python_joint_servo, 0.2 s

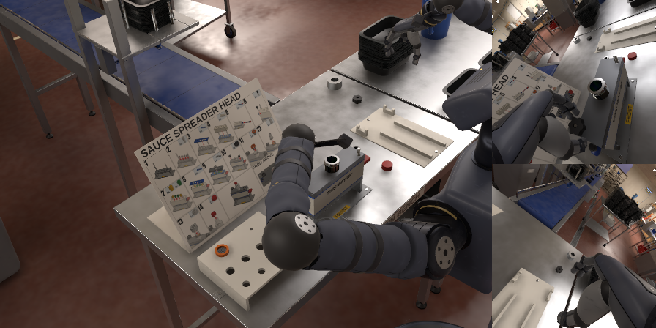R joints 125 76 -88 113 88 -92 42, 460 -359 245, 0 1 -100, 100 -8 0, 71, tips 15 4 125, 24 90 125, 6 90 126, -10 40 66, -21 39 60. L joints 151 53 -134 126 115 -44 13, 426 147 165, -1 0 -100, -68 73 1, 40, tips 15 -19 124, 24 -74 125, 7 -74 126, -10 -40 66, -22 -39 59. Torso joints 623. Base. Camera -195 908 1070, 55 -51 -66, -73 -68 -9
right.servo_j([2.187, 1.323, -1.531, 1.980, 1.533, -1.613, 0.728])
right.gripper.move(0.071)
right.move_thumb(0.015, 0.004, 0.125)
right.move_index(0.024, 0.090, 0.125)
right.move_middle(0.006, 0.090, 0.126)
right.move_ring(-0.010, 0.040, 0.066)
right.move_little(-0.021, 0.039, 0.060)
left.servo_j([2.641, 0.926, -2.332, 2.197, 2.005, -0.775, 0.229])
left.gripper.move(0.040)
left.move_thumb(0.015, -0.019, 0.124)
left.move_index(0.024, -0.074, 0.125)
left.move_middle(0.007, -0.074, 0.126)
left.move_ring(-0.010, -0.040, 0.066)
left.move_little(-0.022, -0.039, 0.059)
torso.move(0.623)
base.move(0.000, 0.000, 0.000)

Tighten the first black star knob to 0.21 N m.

right.servo_j([2.186, 1.320, -1.532, 1.978, 1.532, -1.612, 0.728])
left.servo_j([2.715, 0.852, -2.360, 2.283, 1.741, -0.815, 0.810])
left.move_thumb(0.016, -0.019, 0.124)
left.move_index(0.024, -0.075, 0.125)
left.move_middle(0.007, -0.074, 0.125)
left.move_little(-0.021, -0.040, 0.059)
